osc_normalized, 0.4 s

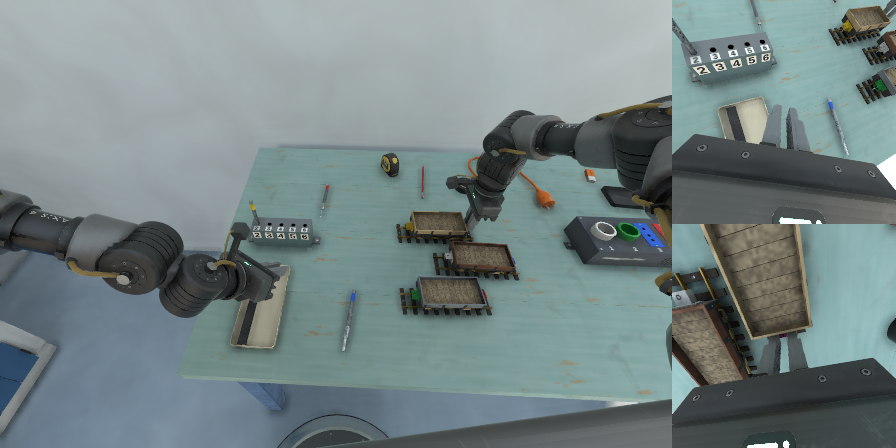R 602 -432 872, 0 -1 -100, 99 -14 0, 11. L 466 80 946, 52 -48 -71, -65 -76 4, 9. Base. Head -6 50. Camera 127 -8 1485, 64 -7 -76, -11 -99 0

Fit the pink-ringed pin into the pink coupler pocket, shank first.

[-0.048, 0.017, 0.363, -0.059, -0.146, -0.001, 0.11, -0.003, 0.000, 0.003, 0.000, 0.000, 0.000, 0.10, 0.000, 0.000, 0.000, 0.000, 0.000]
